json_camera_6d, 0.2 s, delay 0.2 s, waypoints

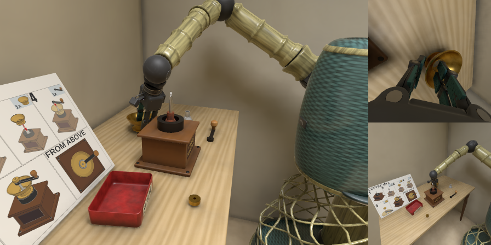R -146 -8 854, -27 67 69, -47 -71 52, 32. Camera 388, 3 -92 -39
{"arm": {"position": [-0.146, -0.008, 0.854], "rotation": [-0.841, 0.183, -0.509, -0.469, -0.715, 0.518], "gripper": 0.032}}

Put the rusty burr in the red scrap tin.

{"arm": {"position": [-0.130, -0.048, 0.812], "rotation": [-0.837, 0.187, -0.514, -0.477, -0.709, 0.519], "gripper": 0.032}}
